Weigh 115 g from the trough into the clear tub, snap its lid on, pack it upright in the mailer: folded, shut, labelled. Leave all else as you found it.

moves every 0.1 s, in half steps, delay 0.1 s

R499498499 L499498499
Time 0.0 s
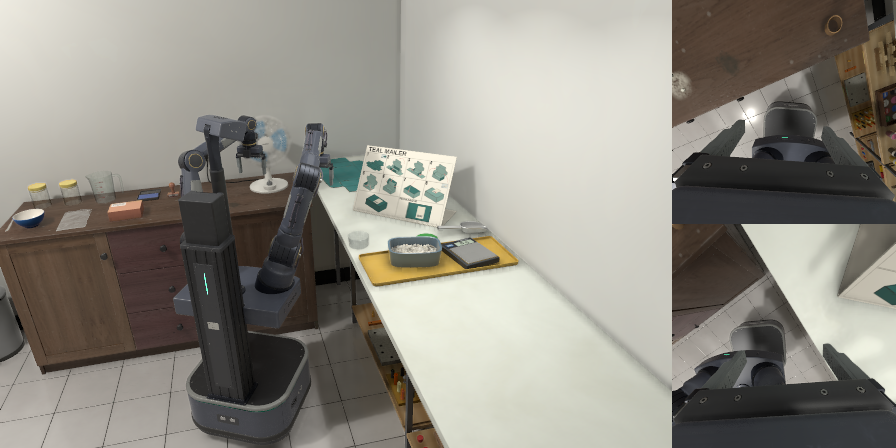C525 R468698777500600500596500471110e461662702 L391697819500600500596500472110e337663768

R499496499 L499496499
R499490499e500492500 L499492499e500492500
R499482499e500482500 L499482499e500482500
R499474499e500472500 L499472499e500472500
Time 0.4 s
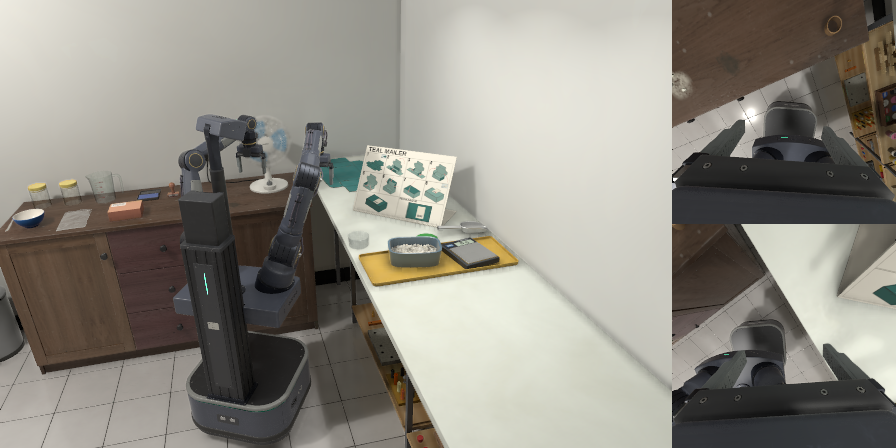C525 R468697777500600500596500471110e461661702 L391696819500600500596500472110e337662768

R497466497e500466500 L499466499e500466500
R497458497e500460500 L499460499e500460500
R499450499e501456501 L499452499e501456501
R499446499e501456504 L499444499e503456503
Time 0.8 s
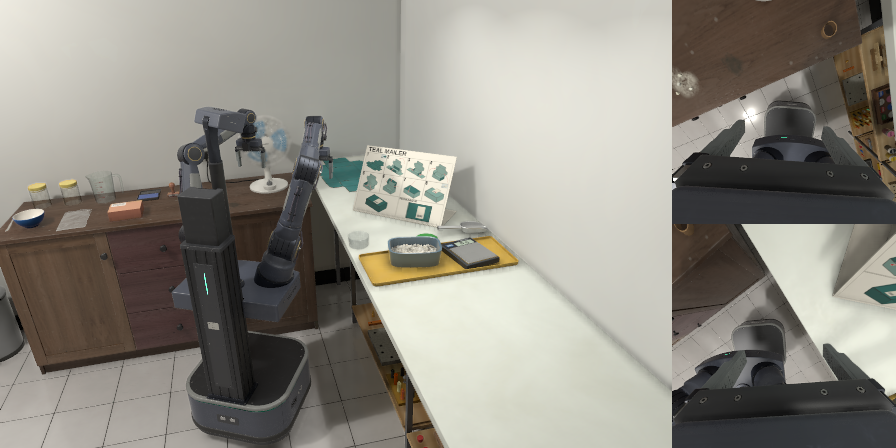C525 R468689777500600500596500472110e461654702 L391687819500600500596500472110e337655768

R500448497e500456503 L499448499e503458503
R499450499e499456501 L497450497e501456501
R499454499e499456501 L497454497e500456500
R499456499e501456501 L499454499e500456500
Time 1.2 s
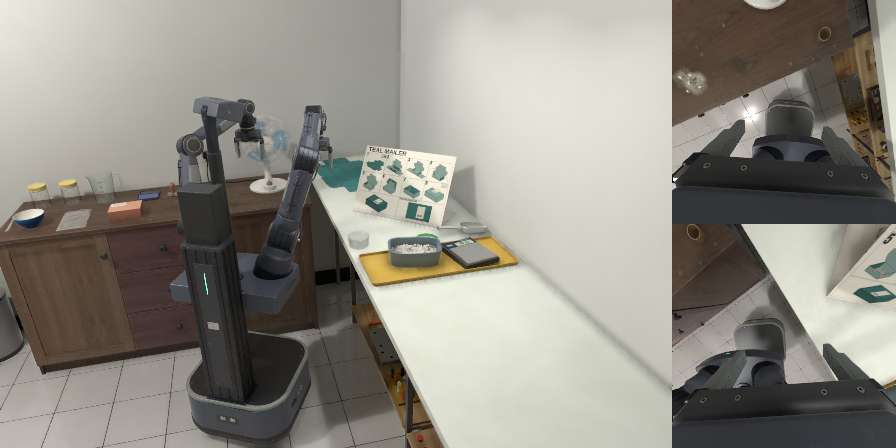C525 R468678777500600500596500471110e461645703 L390677819500600500596500472110e338646768

R499456499e501458501 L499458499e500458500
R499458499e500458500 L499458499e500458500
R499456499e499458501 L499456499e500458500
R499458499e500458500 L499458499e500458500
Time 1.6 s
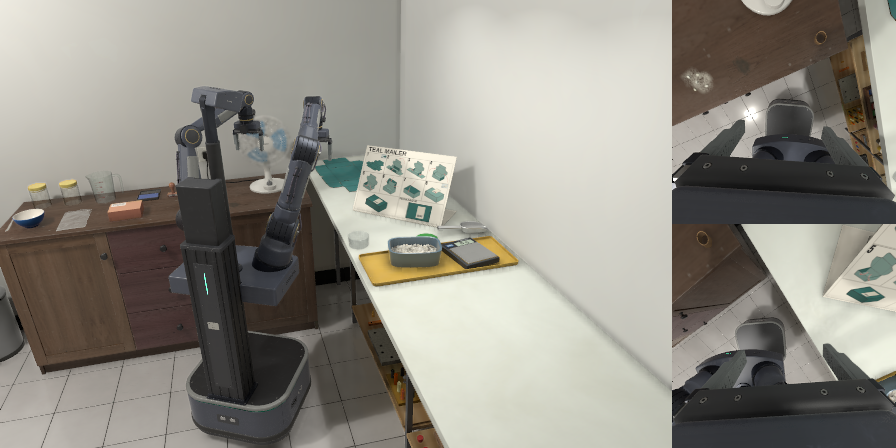C525 R468669777500600500596500472110e461636703 L391668819500600500596500472110e338637768

R499458499e500458500 L499460499e500458500
R499458499e500458500 L499456499e500458500
R497454497e500456500 L499454499e500456500
R499454499e500456500 L499456496e500456500
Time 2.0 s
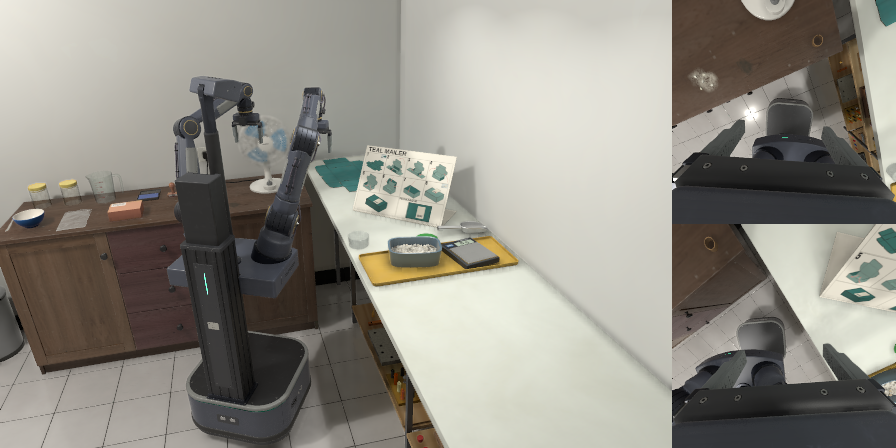C525 R468660777500600500596500472110e461627703 L391658819500600500596500472110e338628768

R499458499e500456500 L497458497e500456500
R499456499e500456500 L499454499e500456500
R500454497e500456500 L499454499e501456501
R499452499e500458500 L500454497e501458501
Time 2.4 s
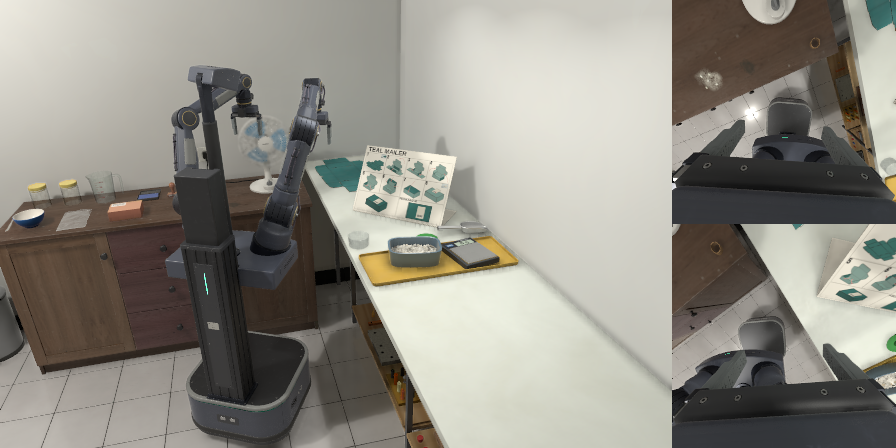C525 R468651777500600500596500471110e461617703 L391649819500600500596500472110e338618768

R497458497e500458500 L499458499e500458500
R497456497e500456500 L499454499e500456500
R499456499e500456500 L497456497e500456500
R499454499e501456501 L497456497e500456500
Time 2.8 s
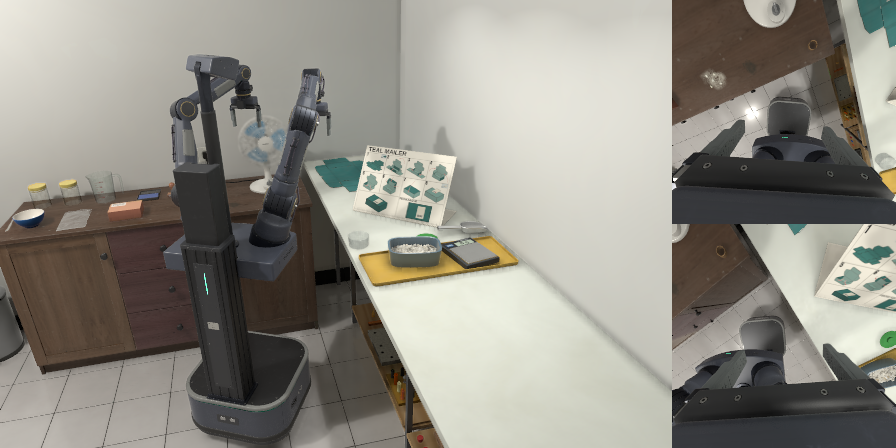C525 R468641777500600500596500471110e461608703 L391640819500600500596500472110e338609768

R499456499e500456500 L499456499e500456500
R499454499e500456500 L499454499e500456500
R497454497e500456500 L499454499e501456501
R497454497e500456500 L497454497e500456500
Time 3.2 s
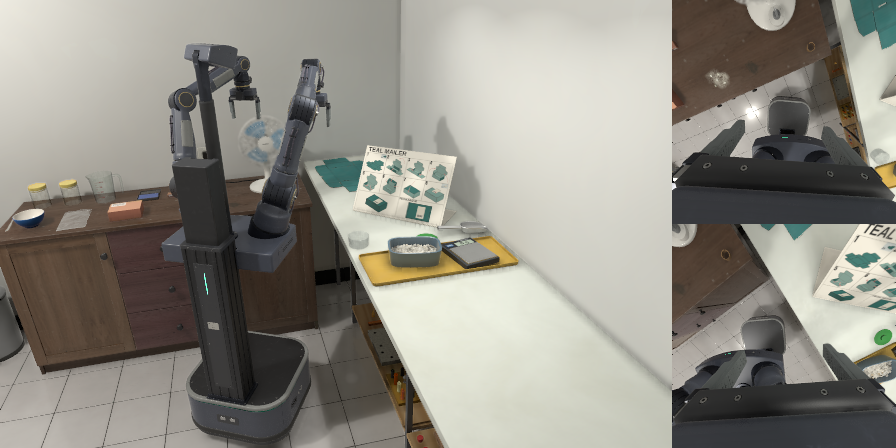C525 R468633777500600500596500472110e461599703 L391632819500600500596500472110e338600768

R497458497e500456500 L497458497e499456501
R499464499e499458499 L497466497e496456499
R499474499e500464497 L499474499e496464499
R499480499e500476497 L499482499e499476499
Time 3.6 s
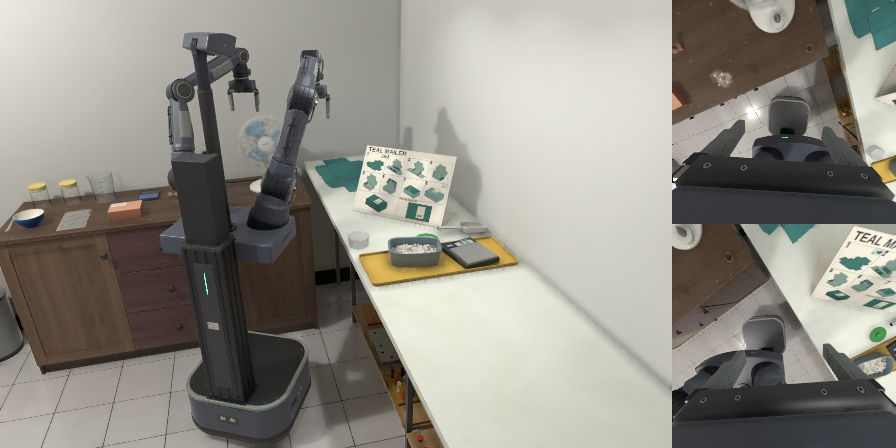C525 R468624777500600500596500471110e461590703 L390623819500600500596500472110e337591768

L499492499
hold
hold
hold
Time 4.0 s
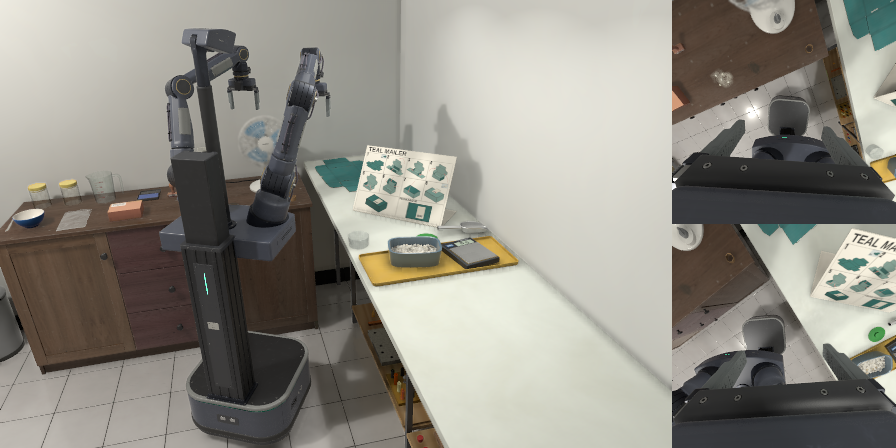C525 R468623777500600500596500471110e461587702 L391622819500600500596500472110e337588768

hold
R497498497 E487506
E461519
E426535
E394550
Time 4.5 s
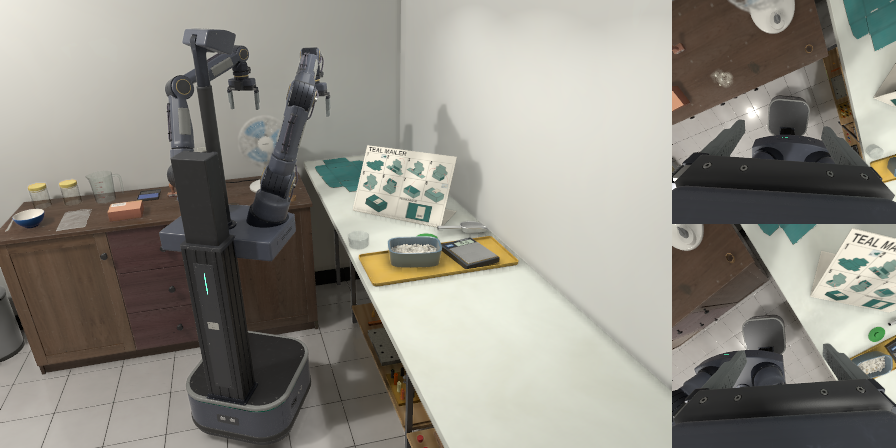C525 R468623777500600500596500471110e461587702 L391622819500600500596500472110e337588768

E373560
E367563
E377558
E403546
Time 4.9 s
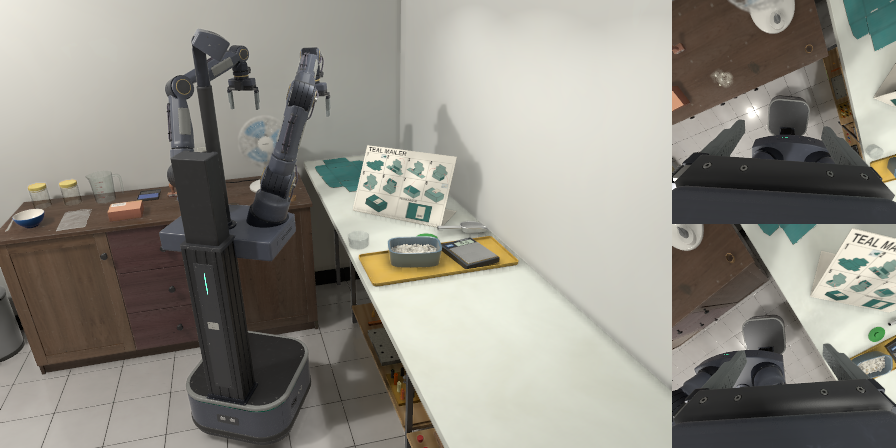C525 R468623777500600500596500471110e461587702 L391622819500600500596500472110e337588768

E438530
hold
hold
hold
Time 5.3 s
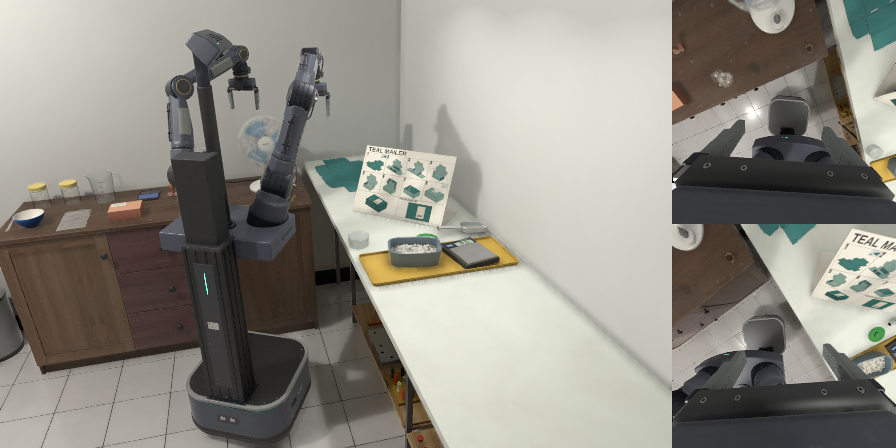C525 R468623777500600500596500471110e461587702 L391622819500600500596500472110e337588768

hold
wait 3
R500504502500500498500
R503520512497500492500
R508546525493502485500
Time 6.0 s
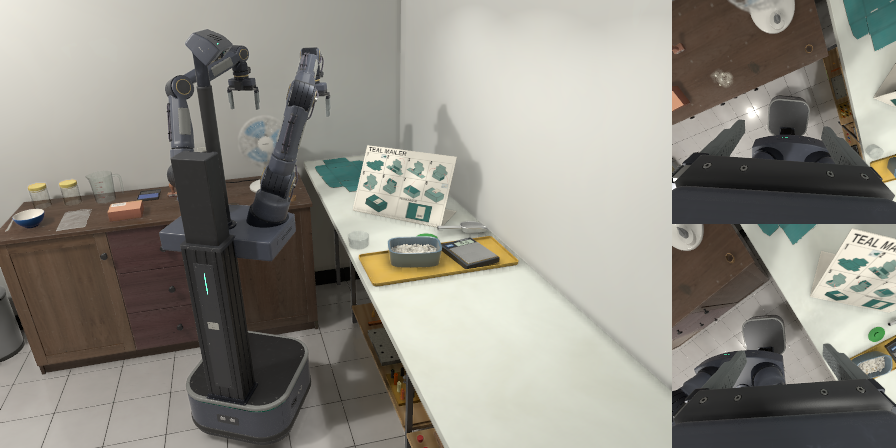C525 R468623777500600500596500471110e461587702 L391621819500600500596500472110e337588768

R515572539490500477500 L498498498
R520596551492498471500e516506553
R523618556493492466500e525512562
R521638559495482464500e532518574
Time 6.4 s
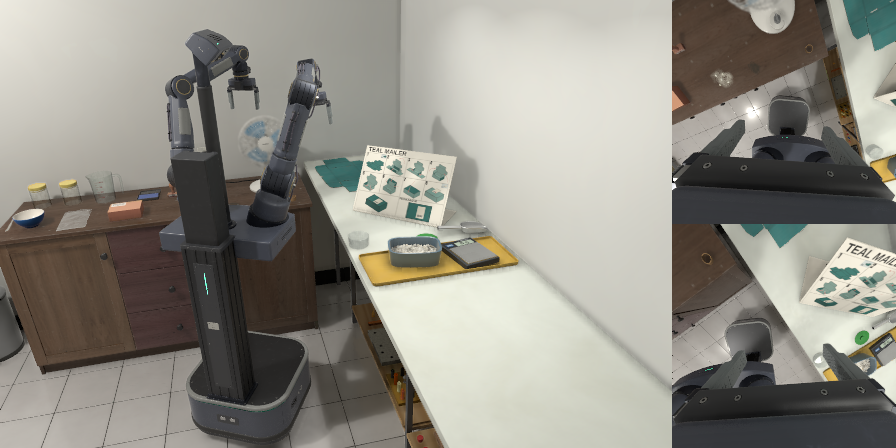C525 R471637785516599494595483472110e463587711 L391621819500600500596500472110e337588768

R509650561499472466500e536526579
R489658561504462474500e544538581
R462662557511452485500e552550576
R432660548518444499500e560560570
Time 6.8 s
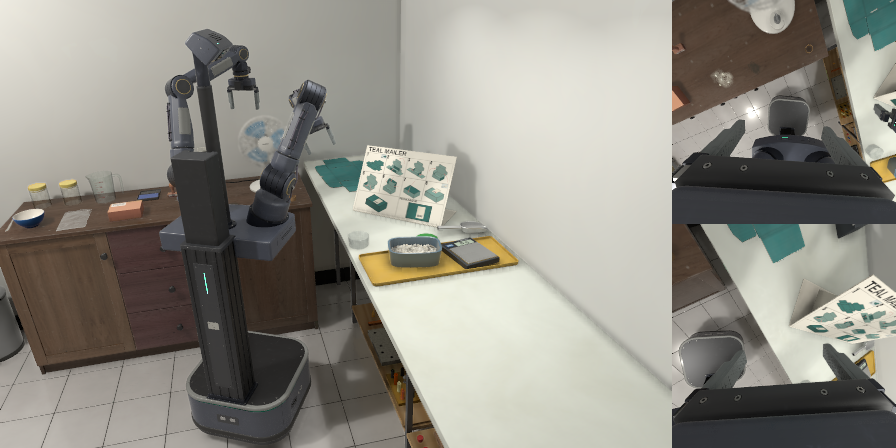C525 R473669798539592497591461490110e470593727 L391621819500600500596500472110e337587768

R398646532523440514500e563566559
R367628517524438528500e566574551
R345598498525440540500e565578539
R338564479526444546500e562576525
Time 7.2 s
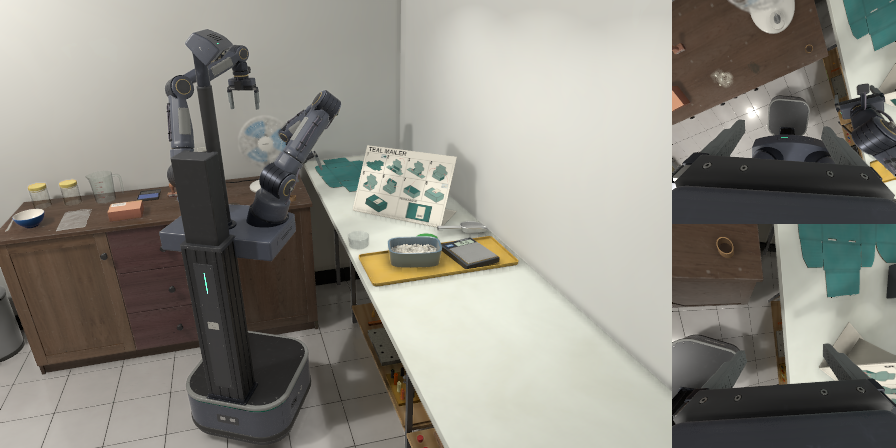C525 R454700806528593525591466523110e483607741 L391621819500600500596500472110e337588768

R341534464524450550500e557574516
R358508457520458549500e549566508
R384492457515466541500e538556503
R417486462512476531500e528544500
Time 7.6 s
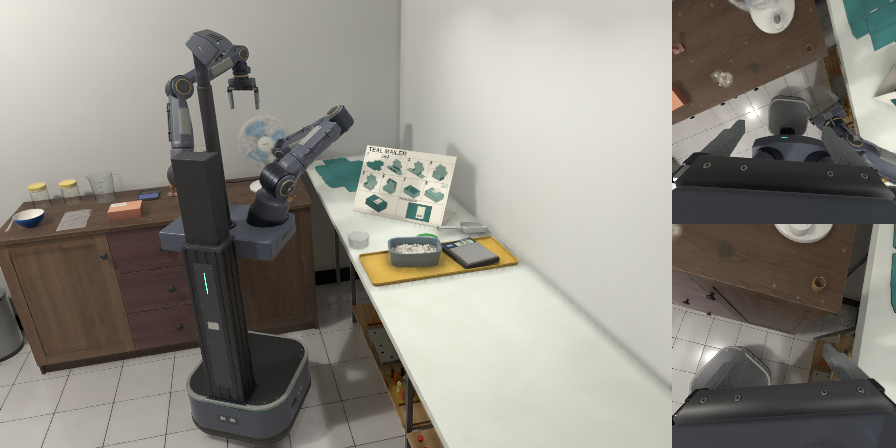C525 R425709801489590542586488549110e495622745 L391621819500600500596500472110e337587768

R448488474508484521500e518528499
R475492486e510514499
Re500506502
hold
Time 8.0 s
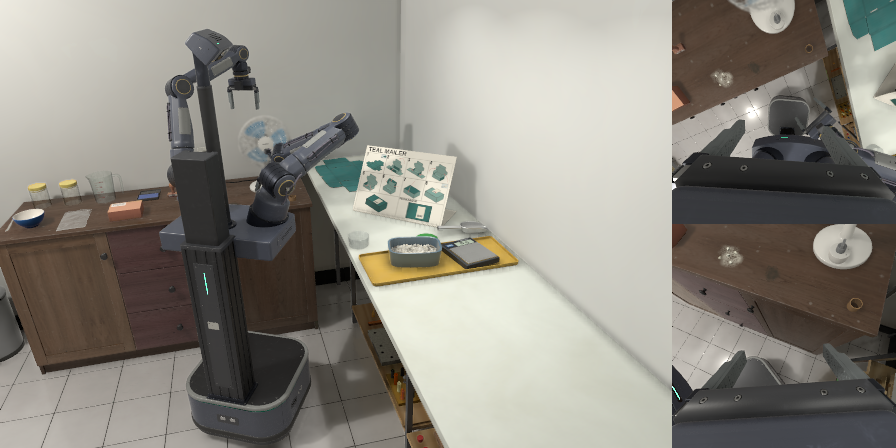C525 R410707795465582545579500562110e499628745 L391621819500600500596500472110e337587768

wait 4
R498498498
hold
hold
R500498496500498500487 L474532498502500500460
L450566500506500498460
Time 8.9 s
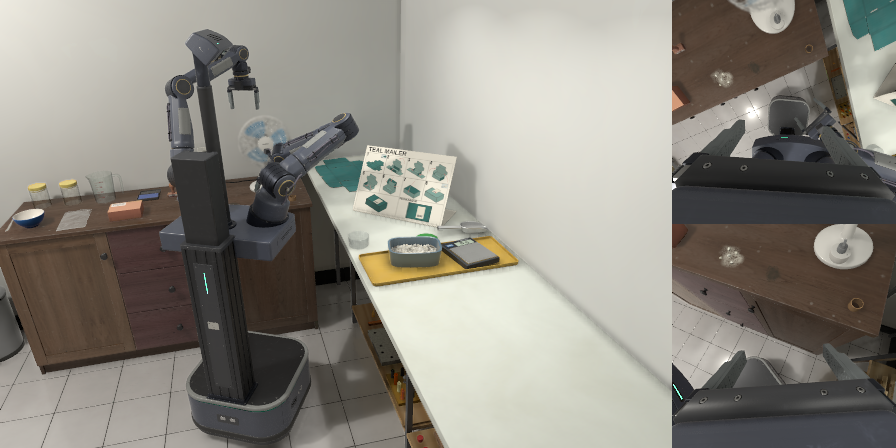C525 R410707794465582545579500562110e498628745 L391621819500600500596500472110e337588768

L438582501506500498460
L440580501506500498500
L440580503506500498460
L440578501506500498460
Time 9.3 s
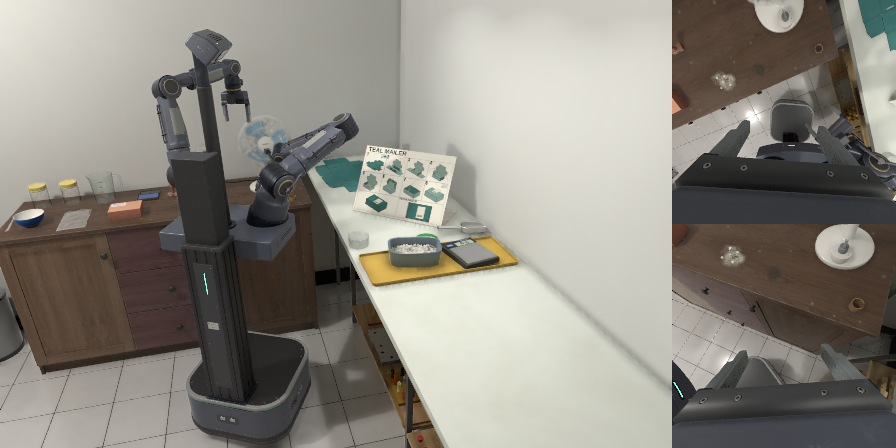C525 R410707794464582544578500563098e499627744 L379637820501600504596500472088e325586761

L440578501506500500472
L440582501506500500500
L442582501506500498500
L442580501506500498500
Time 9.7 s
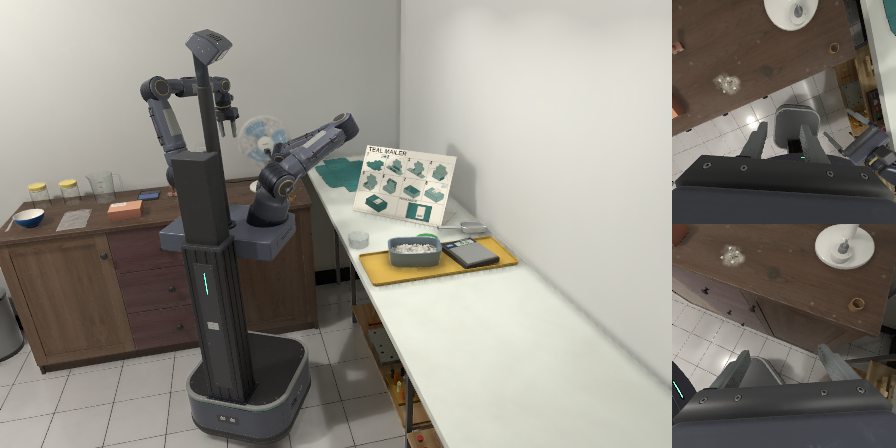C525 R410707794464582544578500563097e499628744 L367655820502600508596500471046e317586755

L440578503506500500500
L440580503506500500500
L442580501506500498500
L440580501508500497500
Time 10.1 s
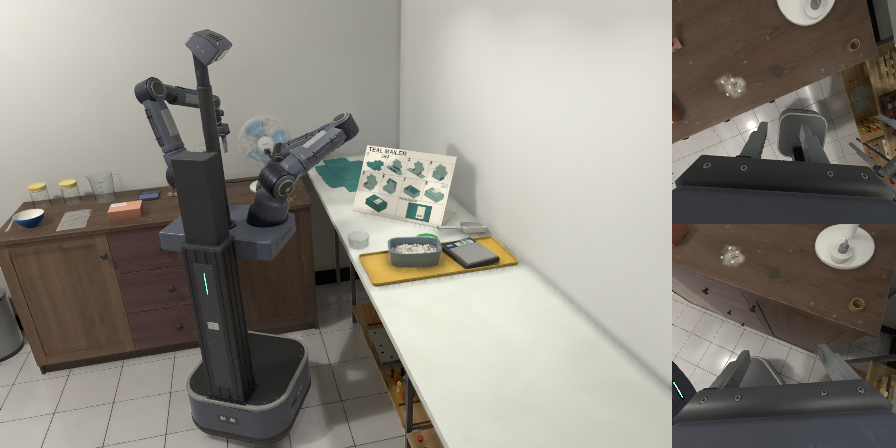C525 R410707794464582544578500563097e499628744 L356670821503599511596500471046e313586752

L440580501
L446572500506500500500
L466546499
hold
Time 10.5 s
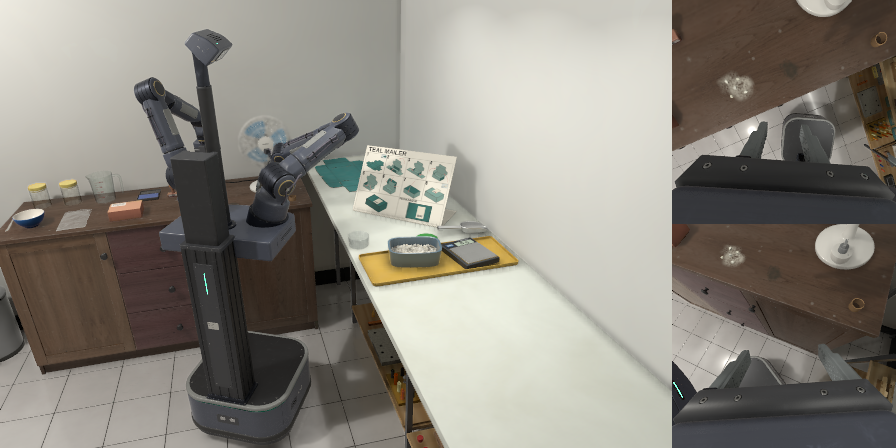C525 R410707794464582544578500563097e499628744 L343689822505599516596500471046e313587753

L498500498
hold
hold
B500499496
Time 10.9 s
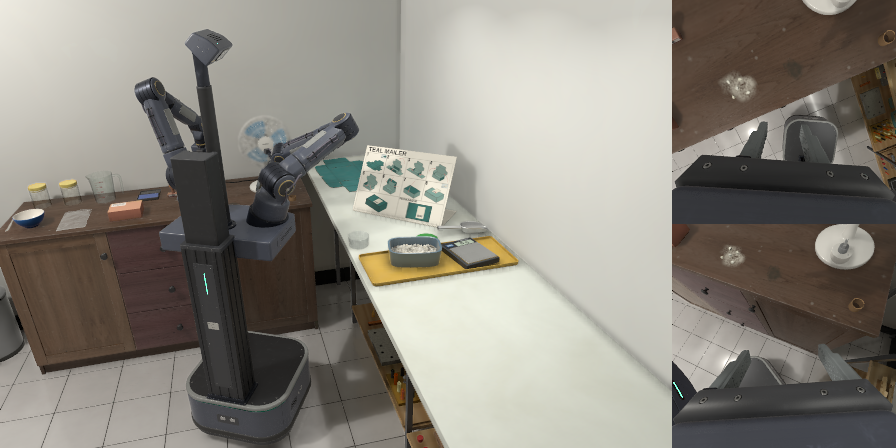C525 R410707794464582544578500563097e499628744 L341691822505598517596500471046e313587754

B501497488
L502498498 B501494478
B502491469
B502489461
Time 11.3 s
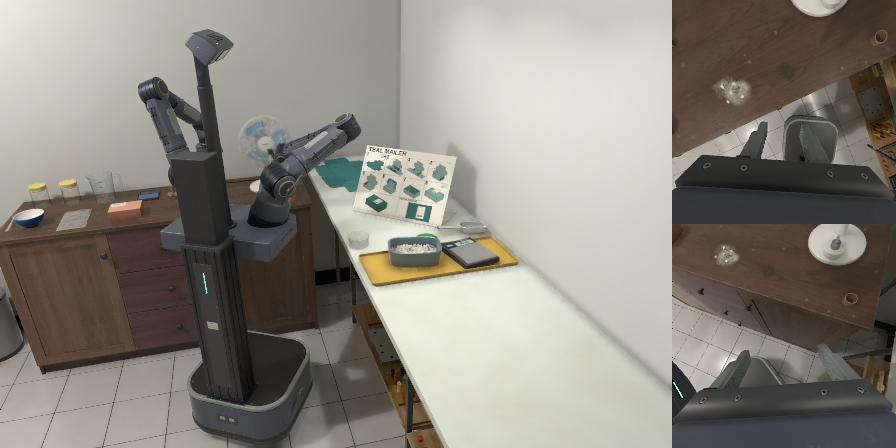C525 R415707793466582546581500559097e501628740 L348691823506598516594500467046e315587756

B502486452
B502484445
B502483439
B503481432
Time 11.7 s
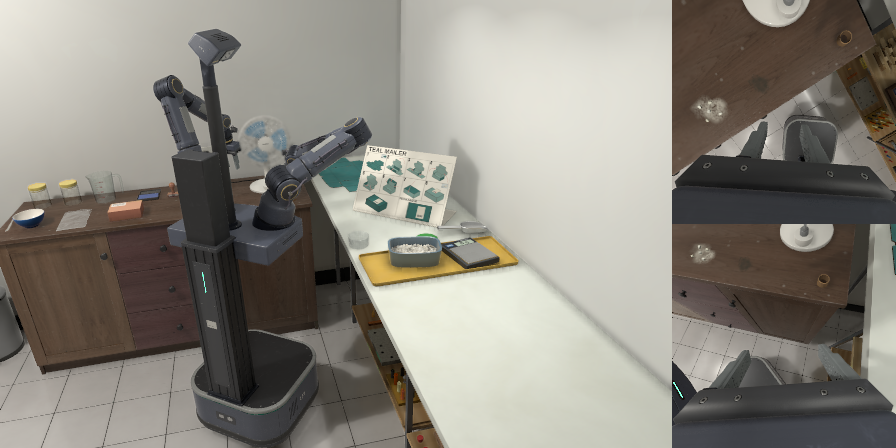C525 R433707786473582550588500547097e510628723 L371691826508598515589500454046e328587763

B503479426
B503478423
B502478420
B503477416
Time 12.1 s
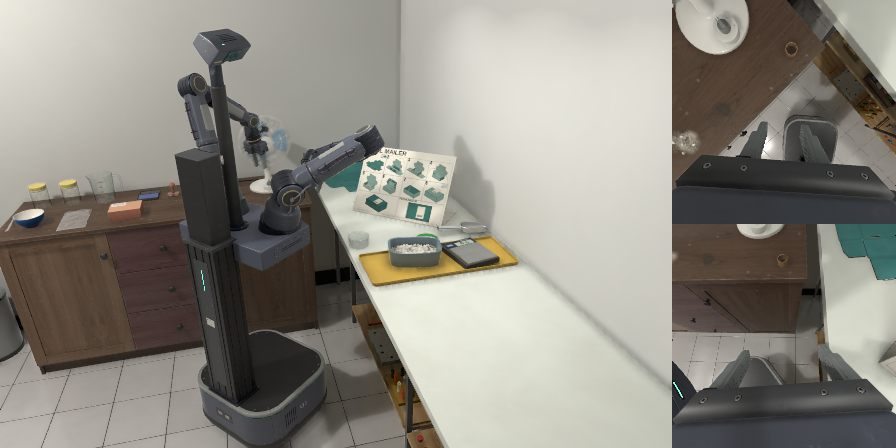C525 R457707771485582555596500527097e518628694 L405691823511599513577500436046e349587771

B503477417
B503475414
R499500498 B503476416
B503476416
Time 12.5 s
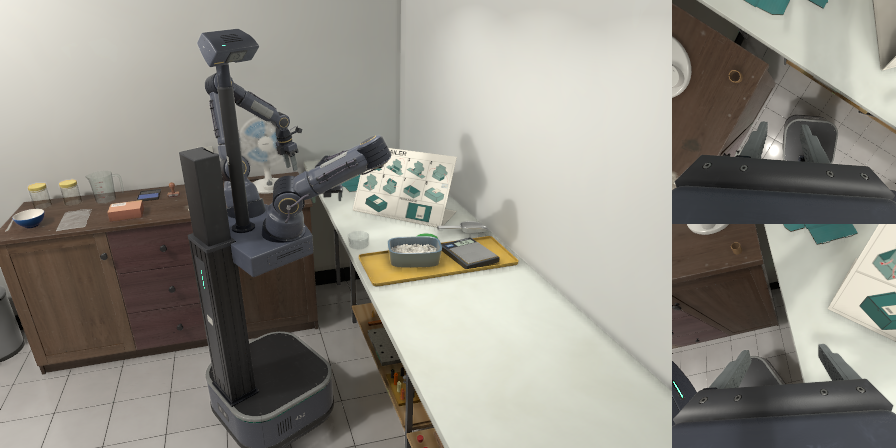C525 R480707748498582557600500502097e521628659 L442691812514599510559500419046e375587775

B503478420
B502479424
B502480428
B502481433
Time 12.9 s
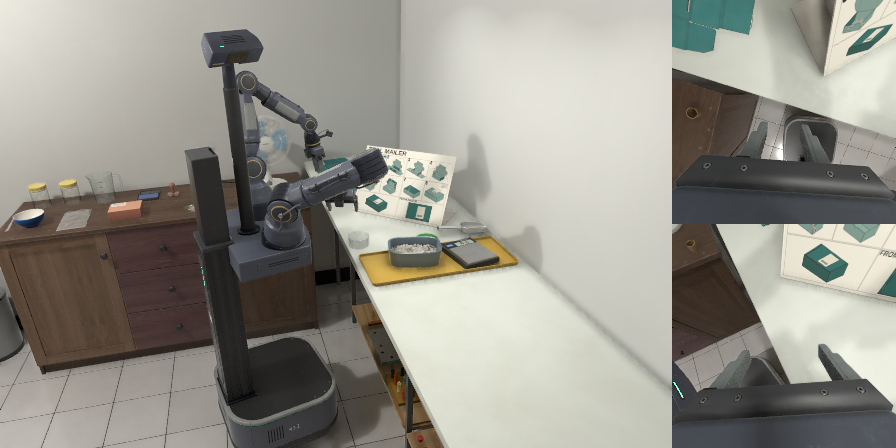C525 R495707722512582556598500479097e515628626 L473691793516599507538500408046e400587773

B503483439
B503485447
B502487455
B501490464
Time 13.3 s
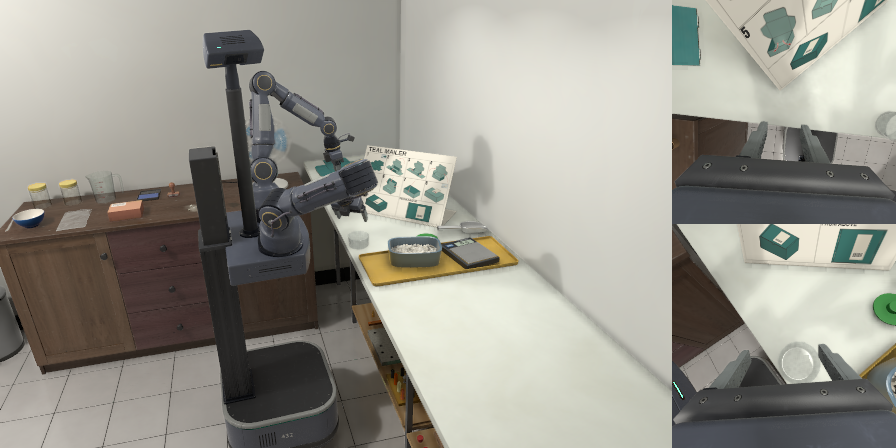C525 R503707701521582553593500463097e505628601 L494691774517599504522500402046e419587766

B501492471
B501494480
B501497490
hold
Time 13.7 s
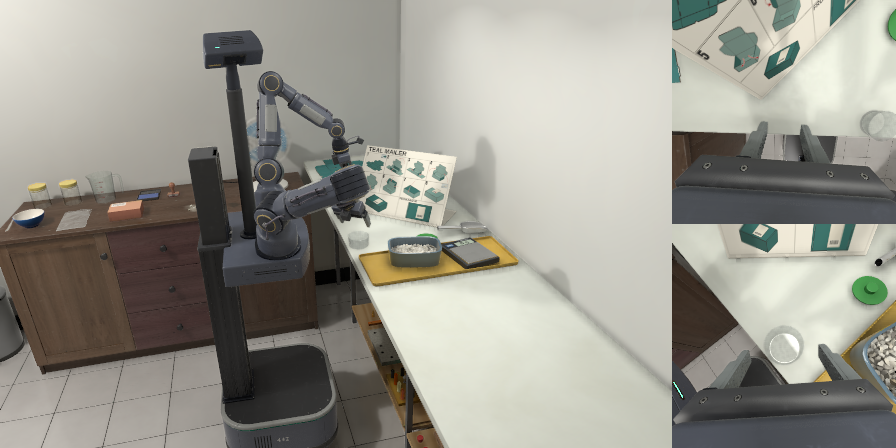C525 R505707691525582552590500456097e498628590 L501691765517599503515500401046e427587762

hold
hold
hold
hold
E506500
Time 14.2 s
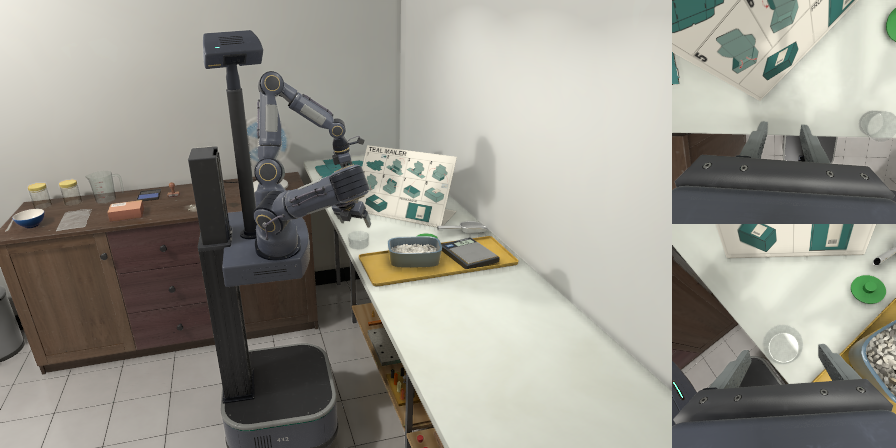C525 R505707691525582551590500456097e498628590 L501691765517598503514500401046e428587762

E526501
E555503
E588504
E618506
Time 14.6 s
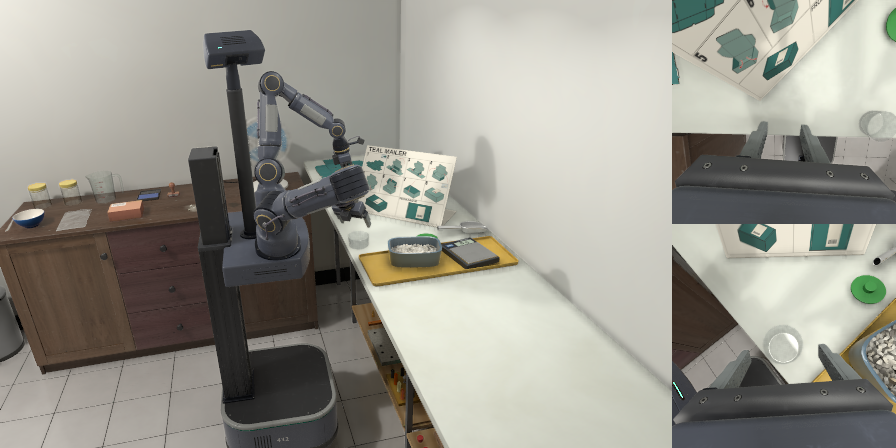C525 R505707691525582551590500456097e498628590 L501691765517598503514500401046e428587762

E641507
E655508
E657508
E649508
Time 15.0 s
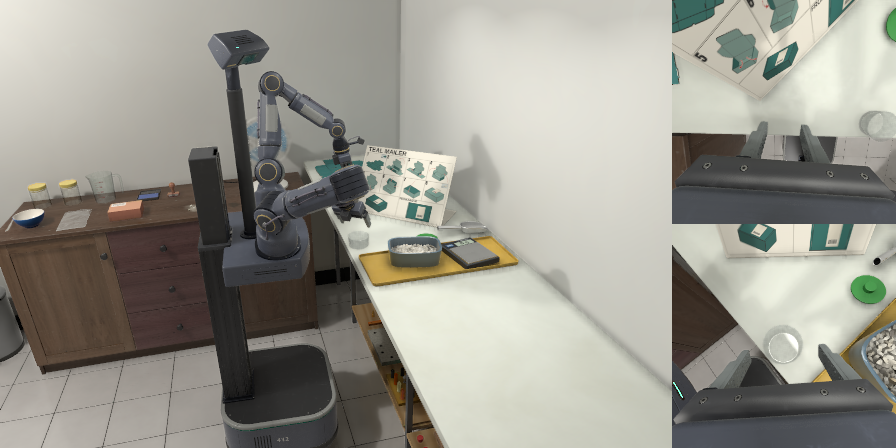C525 R505707691525582551590500456097e498628590 L501691765517598503514500401046e428587762

E633507
E607505
E573504
hold
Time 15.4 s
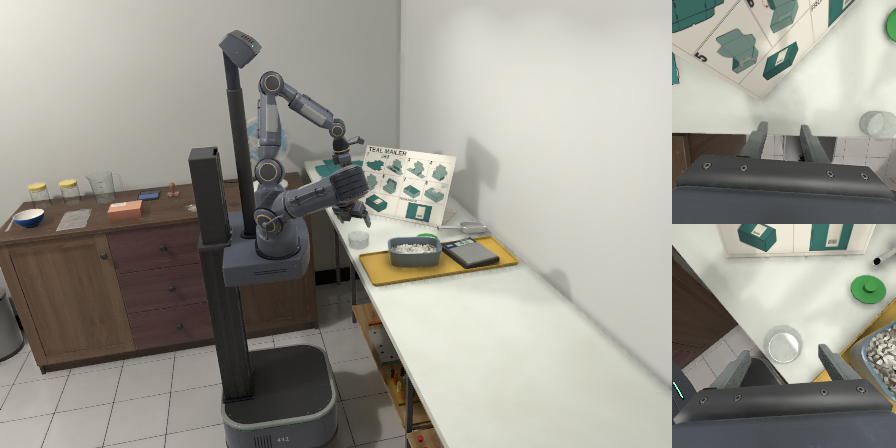C525 R505707691525582551590500456097e498628590 L501691765517598503514500401046e428587762

hold
hold
hold
hold
hold
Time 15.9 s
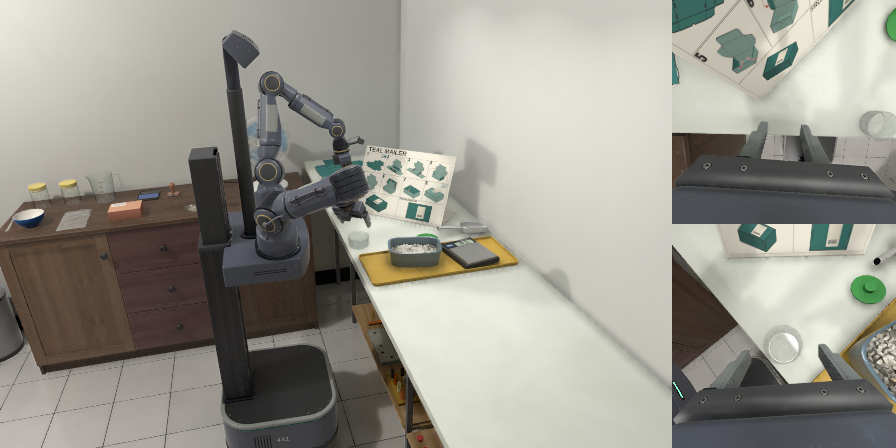C525 R505707691525582551590500456097e498628590 L501691765517598503514500401046e428587762

hold
R501528510
R505558521
R508570527
R508566525
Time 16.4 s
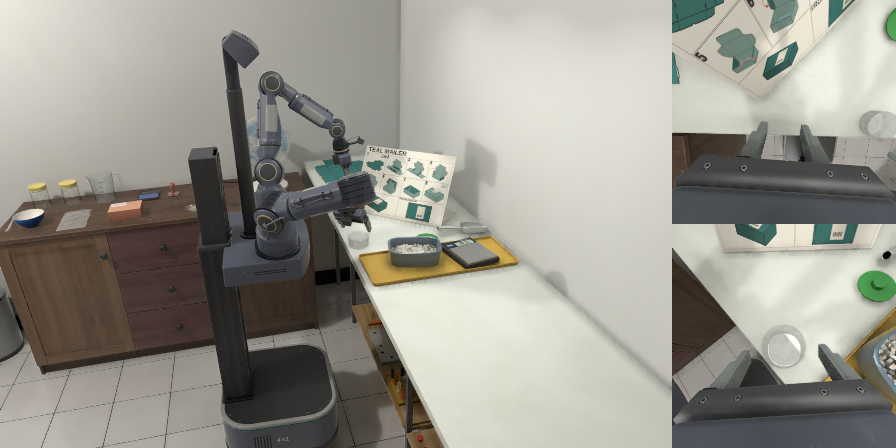C525 R506715694525582551590500456097e503634592 L501691765517598503514500401046e428587762

R506558525
R507554523500500500497
R509546524500500500496
R509538522
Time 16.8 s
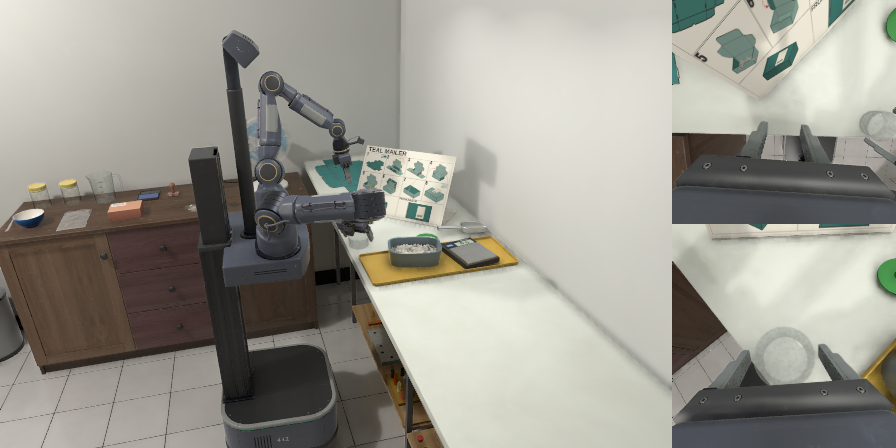C525 R508726699525582551590500456097e512648598 L501691765517598503514500401046e428587762

R506520513
R499506504500500498497
hold
R498498500500502500497
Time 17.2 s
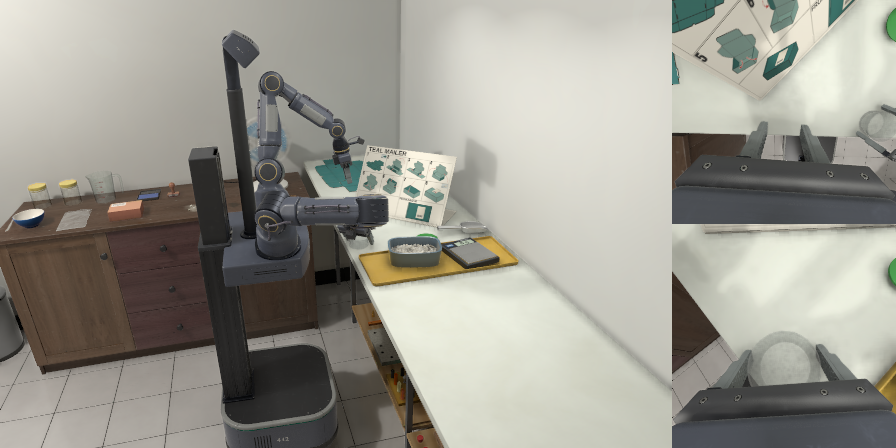C525 R509731702525582551590500456090e514654602 L501691765517598503514500401046e428587762

hold
R498498500500500500497
hold
R498500498500500500497
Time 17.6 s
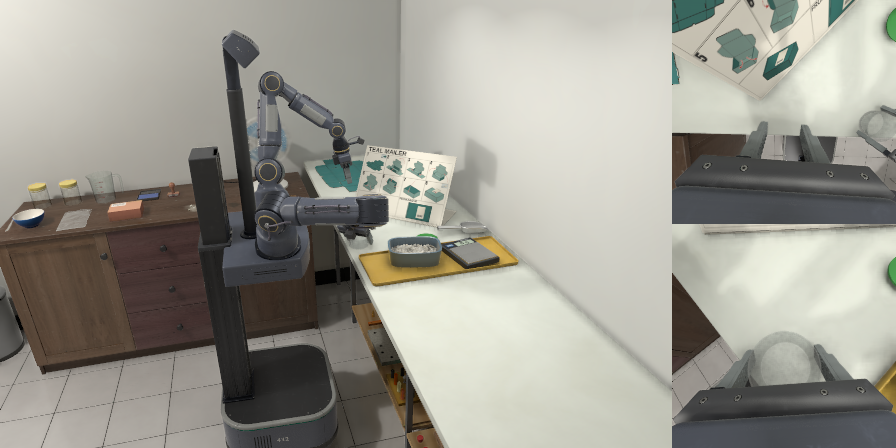C525 R509731702526582551589500455084e515655602 L501691765517598503514500401046e428587762

hold
hold
R500470500500500500497
R502440498
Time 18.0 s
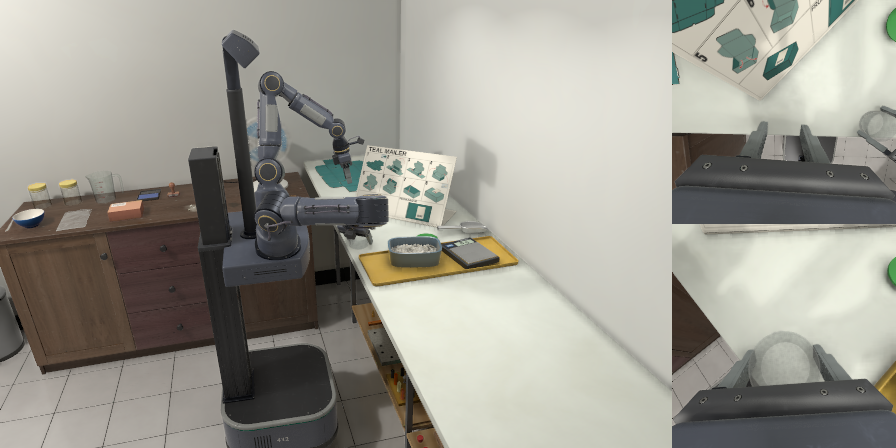C525 R509731702525582551589500455081e514654602 L501691765517598503514500401046e428587762

R511424496500502500500
R522428489500506500500e470430482
R539432483500510500500e467440477
R554438480500512500500
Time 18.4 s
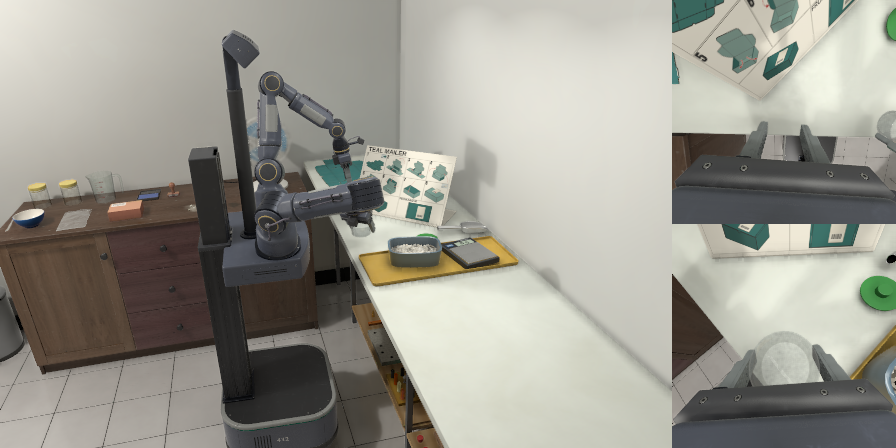C525 R513716700527582550588500453080e510640600 L501691765517599503514500401046e428587762

R566448475500514500500
R573462472500516500500
R584478466500520500500
R595486461500522498500e491504480
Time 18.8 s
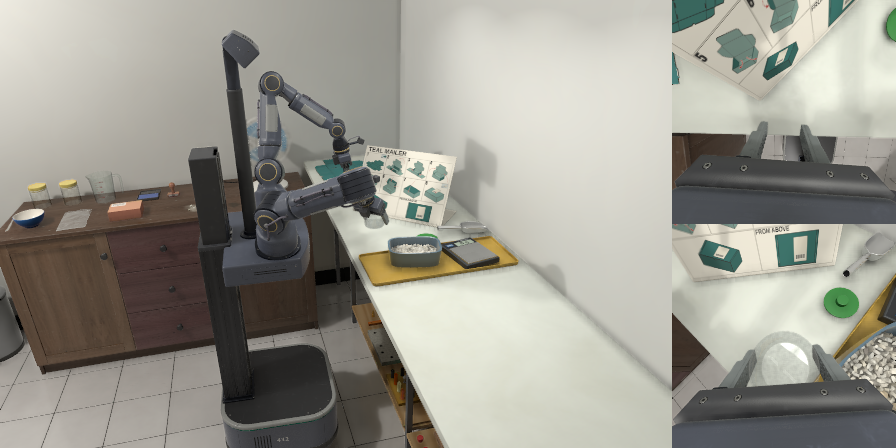C525 R527706695532582547582500443080e503631595 L501691765517598503514500401046e428587762

R597494462500522498500e498514486
R594496463500522500500e502514488
R592498463500522500500e505514497
R591500461500522498500e506514499
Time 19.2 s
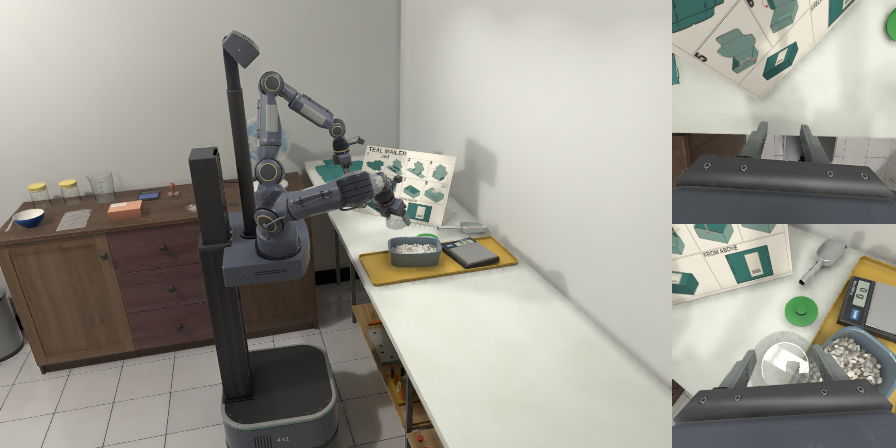C525 R548705687539582541572500431080e502633592 L501691765517598503514500401046e428587762

R591500461500522498500e510516503
R590498463500522500500e513518506
R592498463500522500500e517520511
R590498465500520498500e518520515
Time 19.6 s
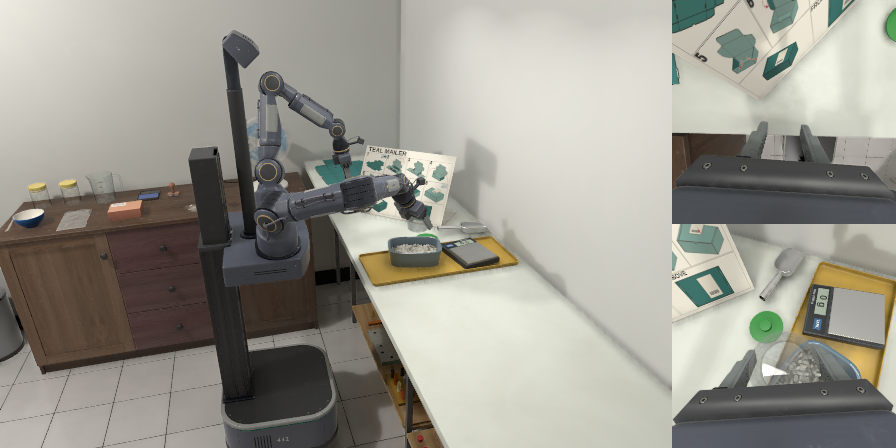C525 R568705679545582535561501421080e504636592 L501691765517598503514500401046e428587762

R595498461500522498500e519522519
R593498461500522500500e521524523
R597502460500524500500e524530528
R592506463498522498500e526532532
